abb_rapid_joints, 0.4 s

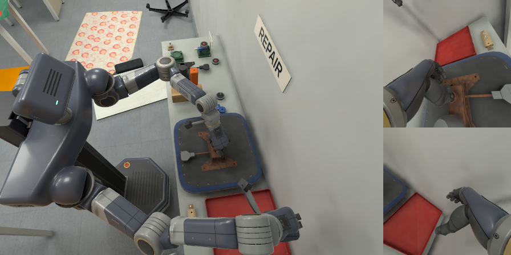R joints 26 102 -32 31 51 -92 -14, 682 -324 375, 0 0 -100, 98 21 0, 88, tips 15 -4 124, 21 99 126, 4 99 125, -12 99 122, -28 99 105. L joints 24 89 -81 75 94 -60 -13, 564 -9 173, 2 -3 -100, -46 89 -4, 11, tips 17 -29 107, 18 -65 108, 6 -43 74, -10 -41 66, -21 -39 60. Torso joints 502. Base. Camera 460 -374 1039, 0 49 -87, 100 -3 -2
T_ROB_R: MoveAbsJ [26.4,102.1,-31.9,31.5,51.5,-91.9,-14.3], vmax, fine, tool0;
T_ROB_R: g_MoveTo 88.1;
T_ROB_R: Set_thumb [15.2,-4.4,124.2];
T_ROB_R: Set_index [21.0,98.6,125.5];
T_ROB_R: Set_middle [4.0,98.8,125.3];
T_ROB_R: Set_ring [-12.4,99.1,121.6];
T_ROB_R: Set_little [-28.3,99.2,105.1];
T_ROB_L: MoveAbsJ [23.8,88.9,-81.2,75.3,94.5,-59.6,-13.1], vmax, fine, tool0;
T_ROB_L: g_MoveTo 10.6;
T_ROB_L: Set_thumb [17.4,-28.6,106.6];
T_ROB_L: Set_index [17.7,-64.8,108.0];
T_ROB_L: Set_middle [5.8,-43.5,74.0];
T_ROB_L: Set_ring [-10.2,-40.6,65.8];
T_ROB_L: Set_little [-21.1,-39.3,59.7];
Set_torso [502.3];
Set_base [0.0,0.0,0.0];

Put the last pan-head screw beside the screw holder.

T_ROB_R: g_MoveTo 87.9;
T_ROB_R: Set_thumb [15.2,-4.5,124.2];
T_ROB_R: Set_middle [4.0,98.7,125.3];
T_ROB_R: Set_ring [-12.5,99.2,121.7];
T_ROB_R: Set_little [-28.2,99.2,105.5];
T_ROB_L: MoveAbsJ [29.3,88.5,-75.3,63.8,104.1,-69.9,-36.2], vmax, fine, tool0;
T_ROB_L: g_MoveTo 10.8;
T_ROB_L: Set_index [17.6,-64.7,107.9];
T_ROB_L: Set_middle [5.7,-43.6,74.2];
T_ROB_L: Set_little [-20.8,-39.4,59.8];
